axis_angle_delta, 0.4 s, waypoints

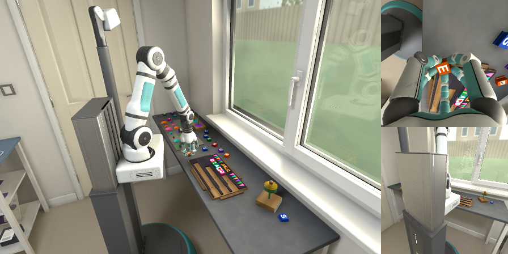R 316 246 61, 2 1 -100, 89 -46 1, 29, tips 0 -23 146, 21 -7 147, 13 18 147, -13 19 146, -23 -8 147. Base. Camera 243 -909 776, 7 90 -42, 99 -10 -6

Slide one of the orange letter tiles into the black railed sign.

position: 8.1 -12.8 0.2; rotation: 0.09 -0.18 -0.98 15.2; gripper: 1.4; thumb: 0.0 0.7 -0.3; index: -0.9 0.3 -0.5; middle: -0.7 -0.9 -0.6; ring: 0.5 -0.8 -0.5; little: 1.0 0.3 -0.5
base: 0.0 0.0 0.0
